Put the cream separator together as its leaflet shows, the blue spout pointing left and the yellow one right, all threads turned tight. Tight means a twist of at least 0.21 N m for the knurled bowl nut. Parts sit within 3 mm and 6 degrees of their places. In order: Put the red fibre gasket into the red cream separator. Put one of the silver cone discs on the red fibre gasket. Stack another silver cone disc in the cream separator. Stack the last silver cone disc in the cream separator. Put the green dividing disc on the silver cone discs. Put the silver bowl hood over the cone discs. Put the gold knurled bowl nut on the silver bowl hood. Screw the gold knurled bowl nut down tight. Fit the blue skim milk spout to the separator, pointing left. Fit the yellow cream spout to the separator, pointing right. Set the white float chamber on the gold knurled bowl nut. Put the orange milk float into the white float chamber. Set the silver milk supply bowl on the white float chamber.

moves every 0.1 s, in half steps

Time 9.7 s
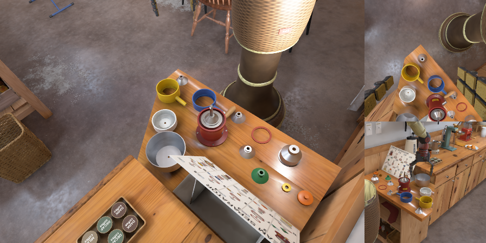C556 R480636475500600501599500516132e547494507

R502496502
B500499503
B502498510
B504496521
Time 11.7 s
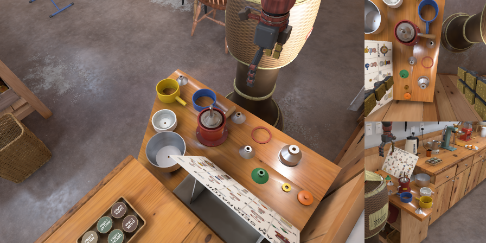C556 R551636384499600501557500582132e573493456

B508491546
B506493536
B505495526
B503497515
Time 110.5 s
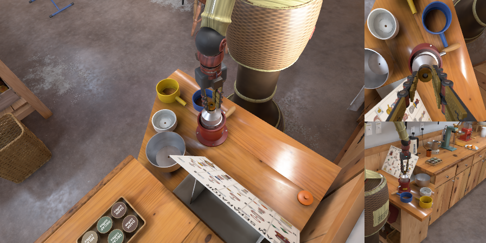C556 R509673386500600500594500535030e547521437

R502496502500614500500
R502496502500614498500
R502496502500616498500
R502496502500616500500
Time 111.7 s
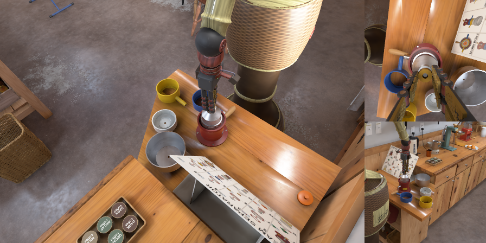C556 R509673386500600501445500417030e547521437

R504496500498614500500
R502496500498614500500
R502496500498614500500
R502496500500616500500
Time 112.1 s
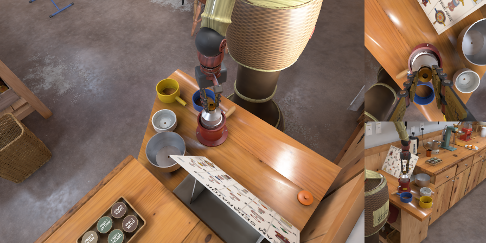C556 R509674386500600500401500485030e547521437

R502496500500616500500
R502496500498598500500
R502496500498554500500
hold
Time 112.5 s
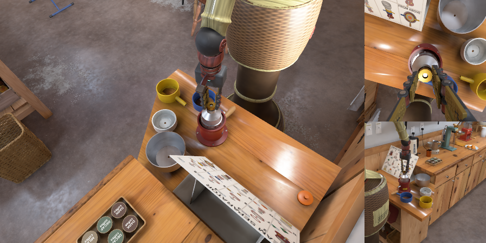C556 R509674386500600500408500539030e547521437

R502496500500502500500
hold
hold
R502496500500500500510
R502496500500500500509
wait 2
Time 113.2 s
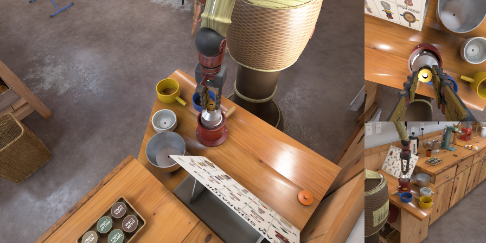C556 R509674386500600500408500540031e547521437

hold
R502496502
R502496502500482500500
R502496502500440500500
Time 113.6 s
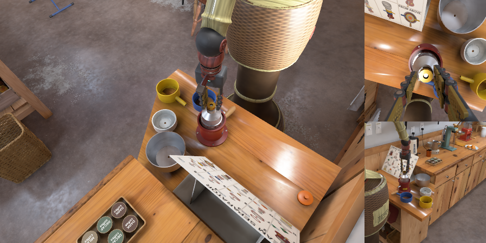C556 R510673385500600500407500536039e547521437

R500498502500402500500
R500498502498386500500
R500496502498386500500
R502496504500386500500
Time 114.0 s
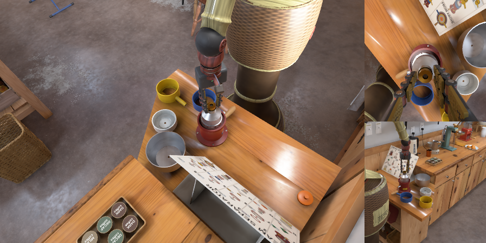C556 R510673385500600500408500461039e547521437

R502496504500384500500
R502498502500384500500
R500498502500386500500
R500498502500386500500
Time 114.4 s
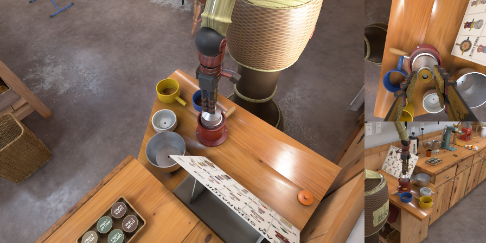C556 R510673385500600500467500406039e547521437

R500496502500386500500
R500496502500386502500
R502496502500384502500
R502496502500384500500
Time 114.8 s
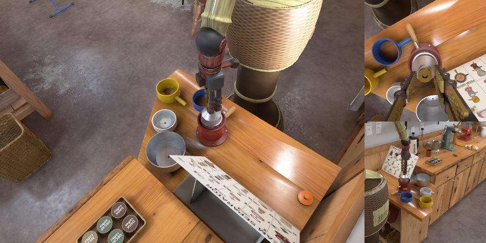C556 R510673386500600500548500412039e547521437

R502496502500386500500
R500498502500386500500
R500498502500386500500
R500498502500386500500
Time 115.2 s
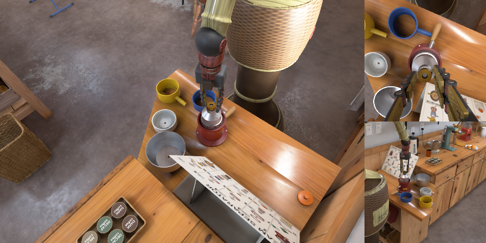C556 R510673386500600500597500477039e547521437

R502496502500386500500
R502496502500384500500
R502496500498384500500
R500498502498386500500
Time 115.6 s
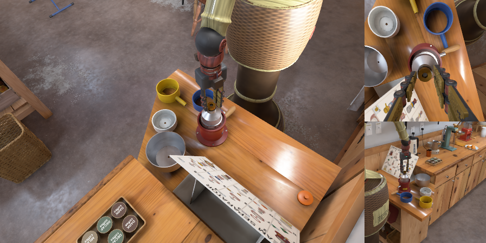C556 R510673385500600500582500557039e547521437

R500498502500386502500
R500496502500386502500
R502496502500386500500
R502496502500386500500
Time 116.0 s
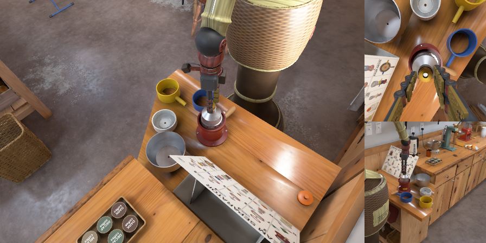C556 R510673385500600500513500599039e547521437

R502498502500384500500
R502498502500384500500
R500496502500402500500
R500496502498446500500
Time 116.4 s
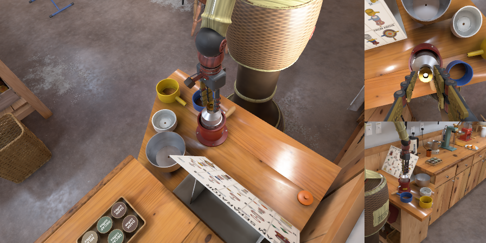C556 R510673385500600501438500579039e547521437

hold
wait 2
R502496502500500500461
hold
hold
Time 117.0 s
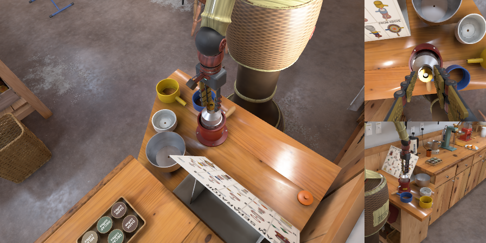C556 R510673386500600500433500574039e547521437

hold
hold
hold
hold
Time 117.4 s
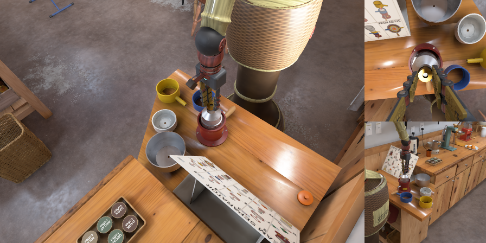C556 R510673386500600500433500574031e547521437

hold
hold
hold
R502498500500518500500
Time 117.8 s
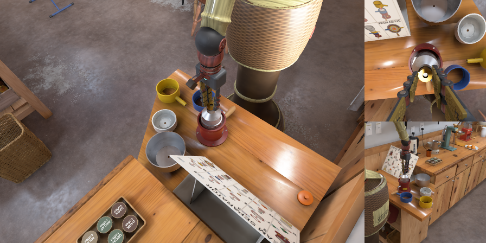C556 R510673386500600500433500575030e547521437

R502498500500560500500
R502498500500596500500
R502498500500612500500
R502498500500616500500
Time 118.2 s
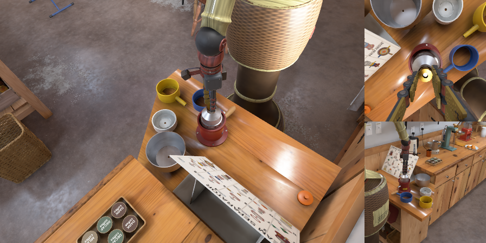C556 R510673386500600500496500600030e547521437

R502498500500616500500
R502498502500614500500
R502498502500614498500
R502498502500616498500
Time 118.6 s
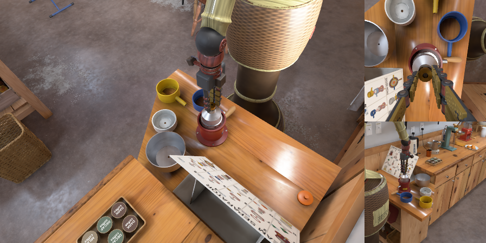C556 R509673385500600500571500570030e547521437

R502498502500616500500
R502498502500614500500
R502498502500614498500
R502498502500616498500
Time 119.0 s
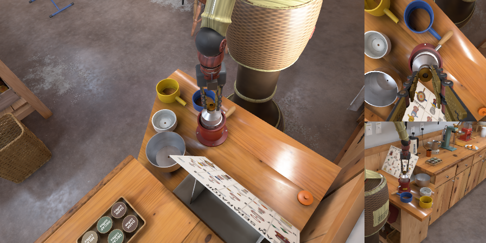C556 R509673385500600500600500494030e547521437

R504498502500616498500
R504498502500616498500
R504498502500614498500
R504498502498614498500
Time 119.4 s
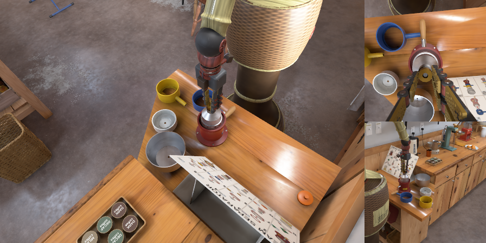C556 R509673386500600501563501422030e547521437

R504498502498616500500
R504498500498616500500
R504498500500614498500
R504498500500614498500
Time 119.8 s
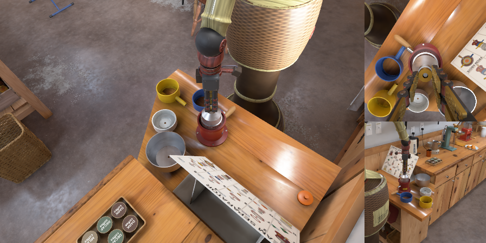C556 R509674386500600501484501401030e547521437

R504498500498616498500
R504498500498616500500
R504498500500614500500
R504498500500614500500
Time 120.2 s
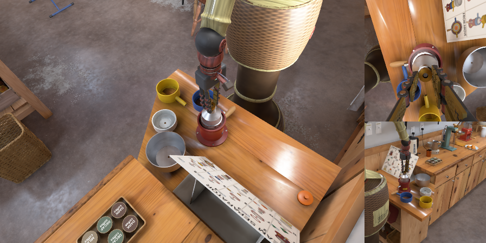C556 R509674386500600500416500446030e547521437

R502498500500616500500
R502498500500616500500
R502498500498616500500
R502498500498598500500
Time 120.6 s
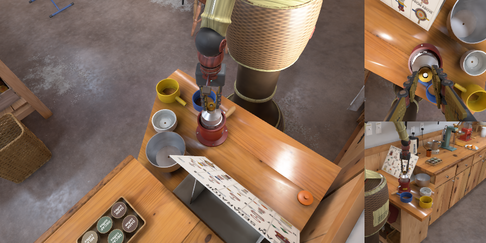C556 R510674386500600500403500526030e547521437

R502498500500554500500
hold
R502498500500502500500
hold
hold
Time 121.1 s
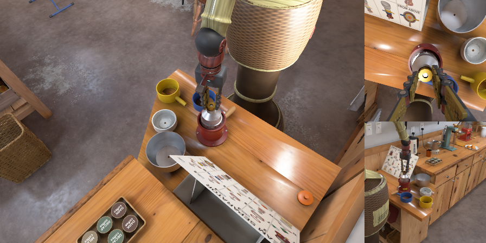C556 R510674386500600500408500540030e547521437

R502498500500500500510
R502498500500500500509
hold
hold
hold
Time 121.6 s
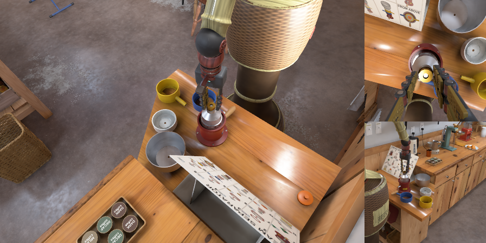C556 R510674385500600501408500540039e547522437

hold
R500496502498482500500
R500496502498442500500
R500496502500408500500
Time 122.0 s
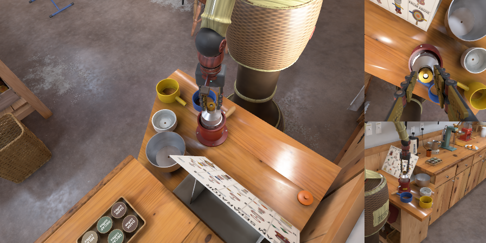C556 R510674385500600500401500514039e546521437

R502496502500394500500
R502496502500392500500
R502496502500392500500
R500496502500392500500
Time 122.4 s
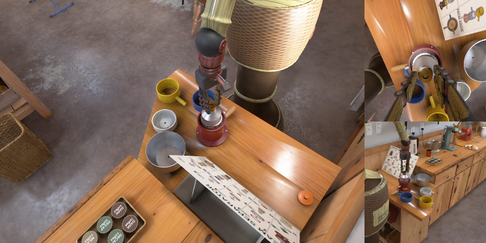C556 R510674385500600500420500440039e547521437

R500498502500392500500
R500498502500392500500
R502498502498392500500
R502496502498392500500
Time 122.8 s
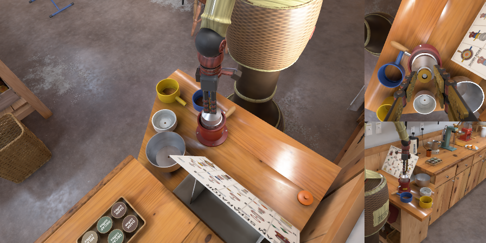C556 R510674385500600500487500401039e546521437

R502496504500392500500
R500496502500392502500
R500498502500392502500
R500498502500392500500
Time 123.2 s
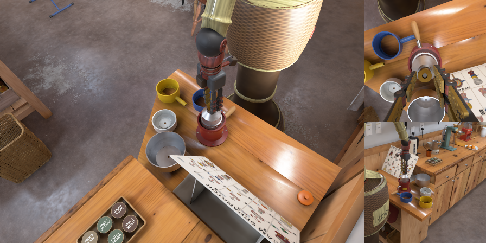C556 R510674385500600500561500421039e547521437

R502496502500392500500
R500496502500392500500
R502496502500392500500
R500498502500408500500
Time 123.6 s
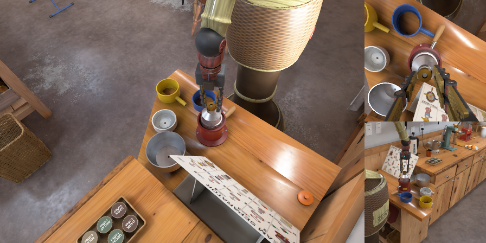C556 R510674385500600500599500486039e547521437

R500498502500448500500
hold
R502496502
hold
hold
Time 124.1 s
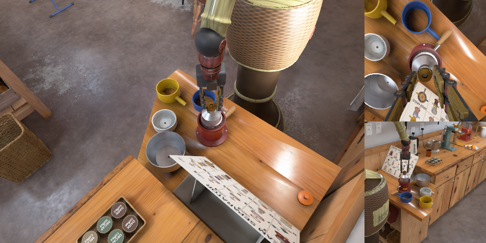C556 R510674386500600500600500500039e547521437

R502496502498500500461
hold
R500498502
hold
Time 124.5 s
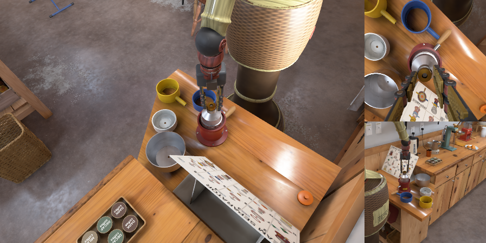C556 R510674386500600500600500501035e547521437

hold
R502496502
hold
hold
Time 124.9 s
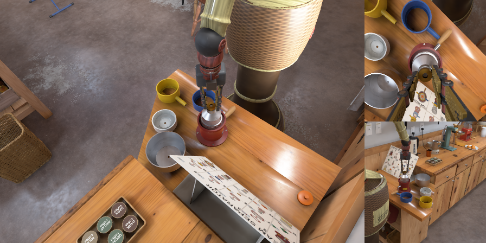C556 R509674385500600500600500500030e546521437

R502496502500502500500
R502496502500536500500
R502496502500576500500
R502496502502600500500
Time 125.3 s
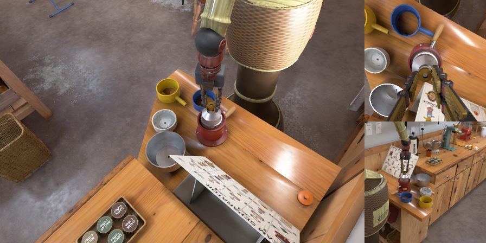C556 R509674385500600500594500466030e546521437

R502496502502606500500
R504496502500608500500
R504496502498608500500
R504496502500606500500
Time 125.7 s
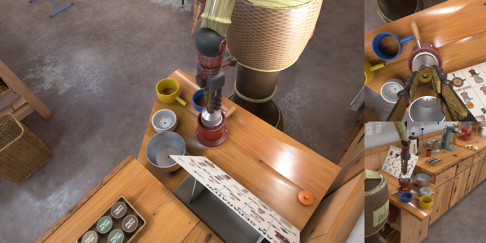C556 R509674386500600500542500409030e547521437

R504496502500606498500
R504496502500608498500
R504496500500606500500
R504496500500594500500
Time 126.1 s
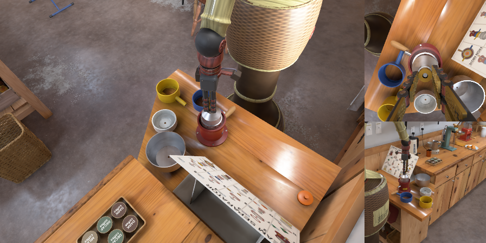C556 R509674386500600500468500405030e547521437

R504496500500580500500
R504496500500562500500
R504496500498546500500
R504496500498526500500
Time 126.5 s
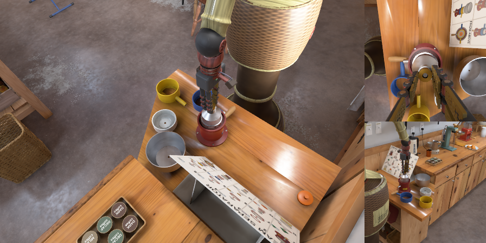C556 R509674386500600500432500426030e547521437

R504496500500510500500
hold
hold
R504496500498538498500
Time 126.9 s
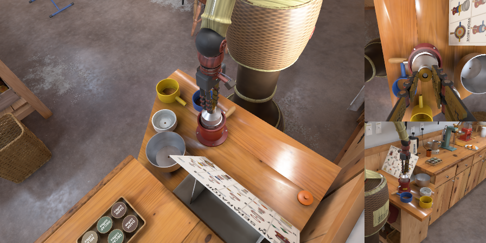C556 R509674386500600500429500430030e547521437

R504496500498574498500
R504496500500580500500
R504496500500568500500
R504496500500552500500
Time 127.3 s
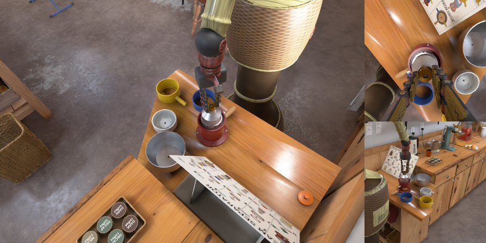C556 R509674386500600500403500476030e547521437

R502496500500538500500
R502496500500522500500
hold
hold
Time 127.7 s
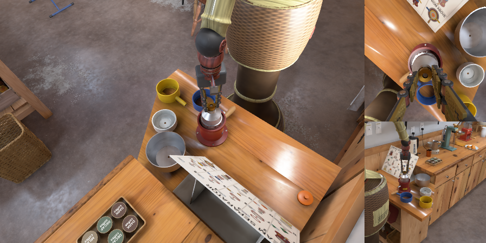C556 R509674386500600500401500490030e546521437

R502496500500500500510
R502496500500500500509
hold
hold
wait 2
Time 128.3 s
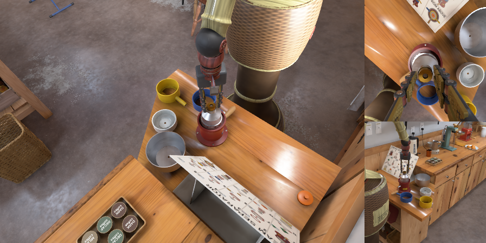C556 R510674385500600500401500490039e547521437

R502496502498492500500
R502496502498460500500
R502496502500426500500
R500498502500408500500
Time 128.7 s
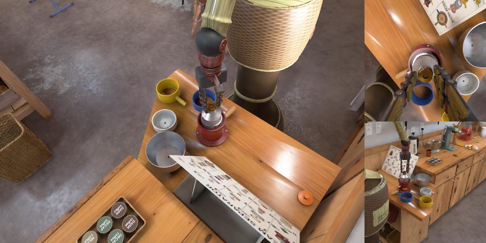C556 R510674386500600500407500463039e547521437

R500498502500404500500
R500498502500404500500
R502496502500404500500
R502496502500404500500
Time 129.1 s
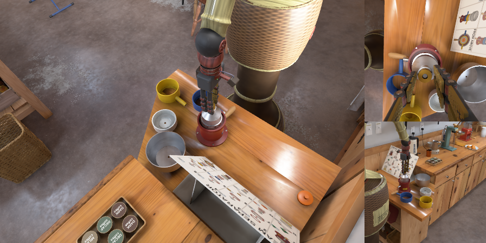C556 R510674385500600500453500412039e546521437

R502496502500410500500
R500496502500442500500
hold
hold
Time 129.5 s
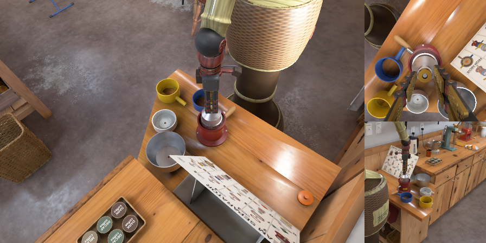C556 R510674385500600500494500400039e546521437

hold
R502498502500500500461
hold
hold
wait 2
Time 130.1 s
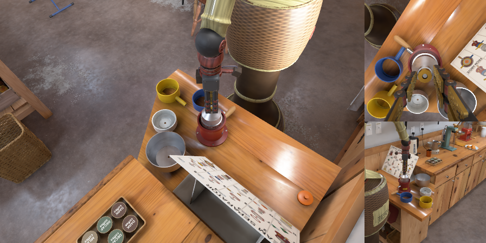C556 R510674385500600500494500400035e546522437

hold
hold
hold
hold
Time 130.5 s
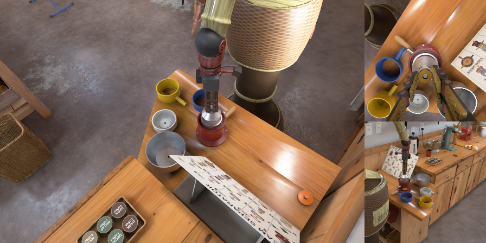C556 R510674386500600501494501400030e546522437

hold
R500496500498522502500
R500496500498558502500
R500496500500578500500
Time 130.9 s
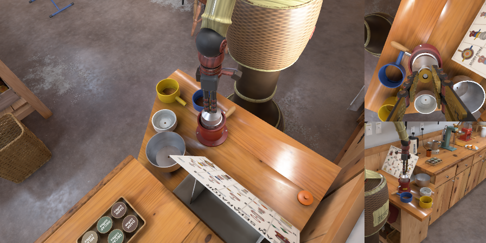C556 R510674386500600500468500405030e547522437

R500496500500574500500
R500496502500560500500
R500496502498546500500
R500496502498530500500
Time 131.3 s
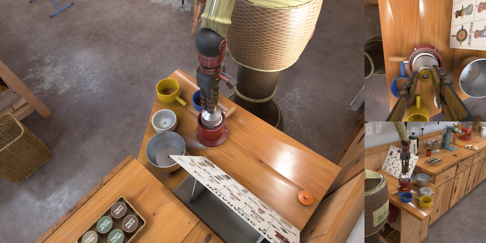C556 R510674385500600500433500425030e546522437

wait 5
R500494502
hold
hold
R500494502500540500500
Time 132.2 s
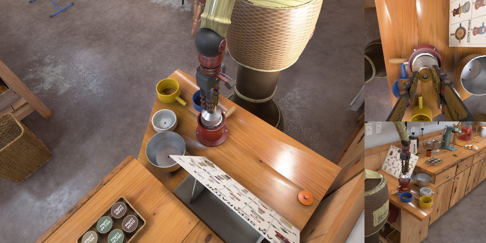C556 R510674385500600500431500427030e546521437

R500494502500576500500
R500494502500582500500
R500494502500568500500
R502494504500552500500
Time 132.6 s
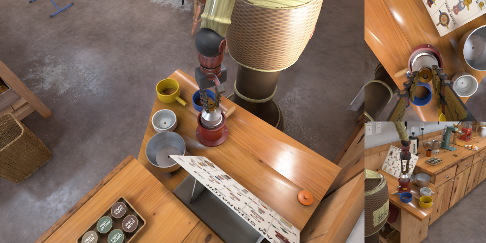C556 R510674385500600500404500472030e546521437

R502494504500538500500
R502494504502520500500
hold
R502494504500500500500
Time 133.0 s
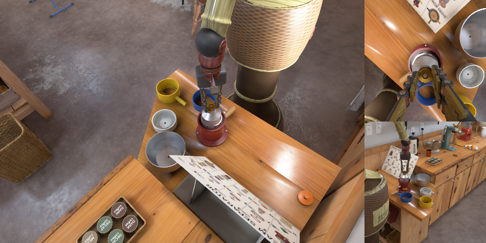C556 R510674385500600500401500489030e547521437

hold
hold
R502494504502500500510
R502494504502500500509
